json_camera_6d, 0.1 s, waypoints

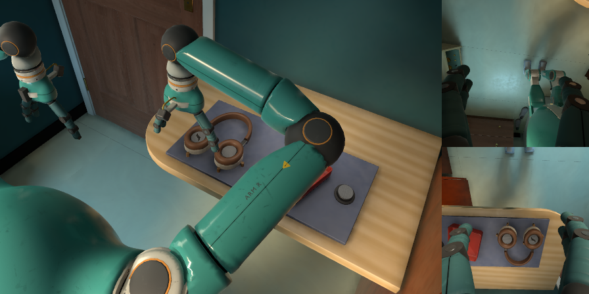R -79 -27 840, -2 69 72, -89 -35 30, 126, tips 0 -75 146, 12 74 147, -12 74 147. L -421 -58 912, -2 69 72, 89 34 -30, 126, tips 0 75 145, 12 -74 147, -12 -74 147. Base. Camera 816, 2 -69 -72
{"right": {"position": [-0.079, -0.027, 0.840], "rotation": [-0.458, 0.637, -0.620, -0.889, -0.346, 0.301], "gripper": 0.126, "thumb": [0.000, -0.075, 0.146], "index": [0.012, 0.074, 0.147], "middle": [-0.012, 0.074, 0.147]}, "left": {"position": [-0.421, -0.058, 0.912], "rotation": [0.457, -0.637, 0.621, 0.889, 0.344, -0.301], "gripper": 0.126, "thumb": [0.000, 0.075, 0.145], "index": [0.012, -0.074, 0.147], "middle": [-0.012, -0.074, 0.147]}, "base": [0.000, 0.000, 0.000]}

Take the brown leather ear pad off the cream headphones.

{"right": {"position": [-0.069, -0.028, 0.847], "rotation": [-0.458, 0.637, -0.620, -0.889, -0.346, 0.301], "gripper": 0.113, "thumb": [0.000, -0.063, 0.146], "index": [0.012, 0.062, 0.147], "middle": [-0.012, 0.062, 0.147]}, "left": {"position": [-0.399, -0.067, 0.919], "rotation": [0.457, -0.637, 0.621, 0.889, 0.344, -0.301], "gripper": 0.122, "thumb": [0.000, 0.070, 0.145], "index": [0.012, -0.069, 0.147], "middle": [-0.012, -0.069, 0.147]}, "base": [0.000, 0.000, 0.000]}
